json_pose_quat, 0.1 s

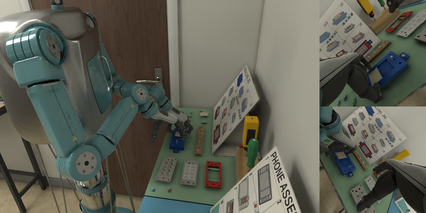R 357 -81 118, 0 0 -100, 100 9 0, 96, tips 15 -12 123, 21 106 124, 4 106 125. L 420 82 21, 2 -1 -100, -97 26 -2, 30, tips 15 -15 108, 16 -76 108, 6 -44 65. Base. Camera 328 -820 624, 1 89 -45, 100 -4 -6
{"right": {"position": [0.357, -0.081, 0.118], "rotation": [0.001, 0.676, 0.737, 0.000], "gripper": 0.096, "thumb": [0.015, -0.012, 0.123], "index": [0.021, 0.106, 0.124], "middle": [0.004, 0.106, 0.125]}, "left": {"position": [0.420, 0.082, 0.021], "rotation": [0.006, -0.609, 0.793, -0.008], "gripper": 0.030, "thumb": [0.015, -0.015, 0.108], "index": [0.016, -0.076, 0.108], "middle": [0.006, -0.044, 0.065]}, "base": [0.000, 0.000, 0.000]}

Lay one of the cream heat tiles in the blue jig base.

{"left": {"position": [0.425, 0.090, 0.040], "rotation": [0.007, -0.609, 0.793, -0.009], "thumb": [0.016, -0.016, 0.107], "index": [0.016, -0.077, 0.107], "middle": [0.006, -0.044, 0.067]}}
